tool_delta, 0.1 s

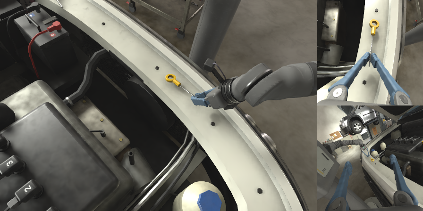R -109 342 874, 32 12 -94, -93 22 -29, 124. L 175 595 365, -32 87 37, 76 1 64, 2. Camera 1481, 7 87 49, 100 -7 0

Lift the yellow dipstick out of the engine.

R500500500 L490506514499500501498
